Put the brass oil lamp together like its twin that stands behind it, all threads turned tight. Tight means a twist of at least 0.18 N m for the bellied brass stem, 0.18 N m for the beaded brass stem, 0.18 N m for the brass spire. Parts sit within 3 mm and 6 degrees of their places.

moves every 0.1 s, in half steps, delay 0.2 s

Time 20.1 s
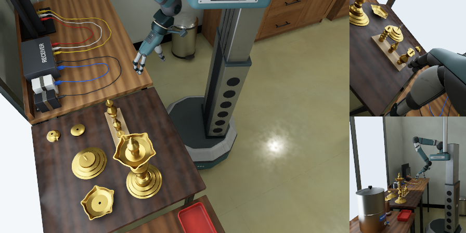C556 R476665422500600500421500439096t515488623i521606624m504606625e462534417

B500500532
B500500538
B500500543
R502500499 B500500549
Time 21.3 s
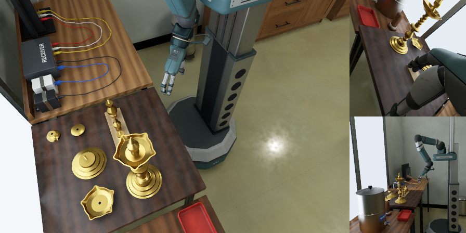C556 R502665398501600500454500411096t515488623i521606624m504606625e490534389

B500500584
B500500586
B500500587
B500500588
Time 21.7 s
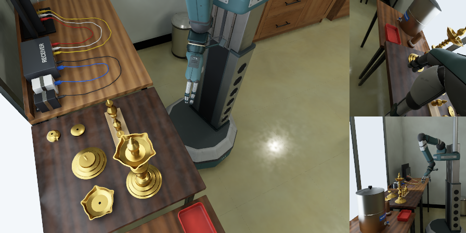C556 R520665390501600500476500403096t515488623i521606624m504606625e510534379

B500500588
B500500588
B500500588
B500500587
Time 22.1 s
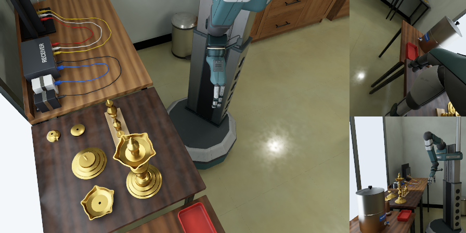C556 R540665387501600500502500400096t515488623i521606624m504606625e534534373

B500500585
B500500582
B500500581
B500500577
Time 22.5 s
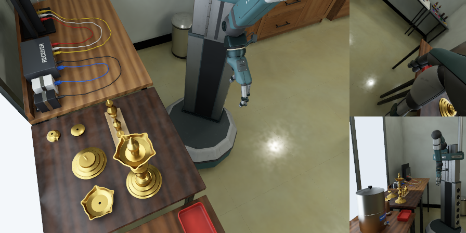C556 R561665389501600500527500404096t515488623i521606624m504606625e558534374

B500500574
B500500570
B500500566
B500500562
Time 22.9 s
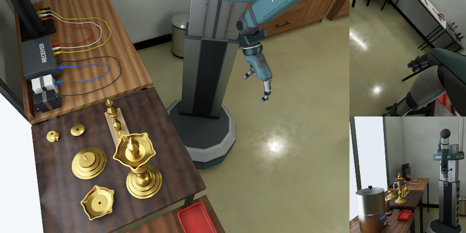C556 R578665395500600500548500412096t515488623i521606624m504606625e579534380

B500500557
B500500552
B500500546
B500500540
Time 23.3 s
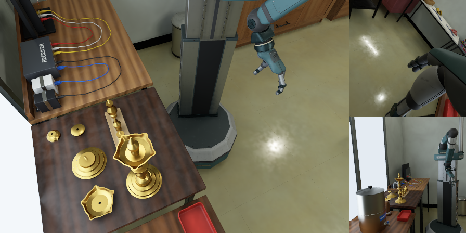C556 R590665402500600501563500422096t515488623i521606624m504606625e594534388

B500500534
B500500528
B500500522
B500500516
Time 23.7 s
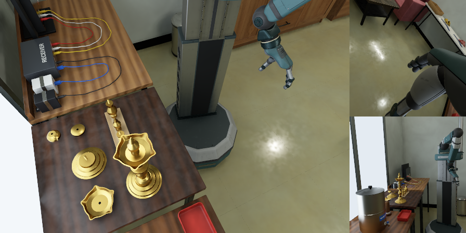C556 R597665408500600501571500430096t515488623i521606624m504606625e604534395

R499500498 B500500510
hold
B502500500
B505500499
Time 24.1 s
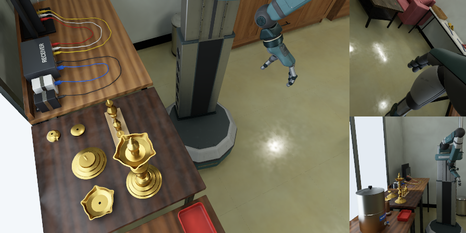C556 R600665410500600501574500433096t515488623i521606624m504606625e607534398

B508500499
B509500500
B508500500
B506500500
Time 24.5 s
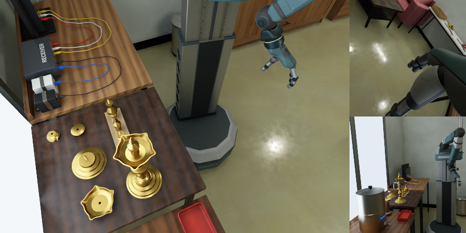C556 R600665408500600500574500433096t515488623i521606624m504606625e608534396

B504500500
hold
hold
hold
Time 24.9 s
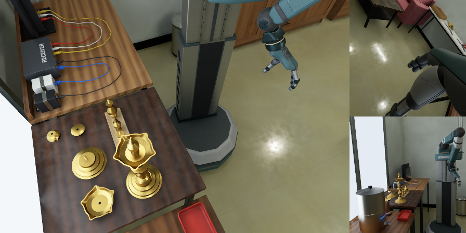C556 R601665406500600501574500433096t515488623i521606624m504606625e608534394

hold
hold
hold
hold
hold
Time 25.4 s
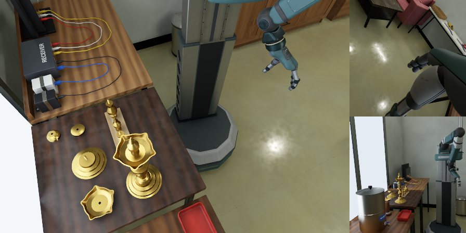C556 R601665406500600501574500433096t515488623i521606624m504606625e608534394

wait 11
B500500502
B500500504
B500500507
B500500510
B500500513
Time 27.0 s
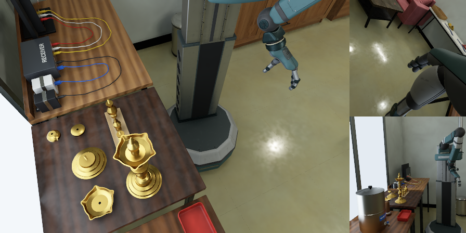C556 R601665406500600501574500433096t515488623i521606624m504606625e608534394

B500500515
B500500516
B501500519
B501500521
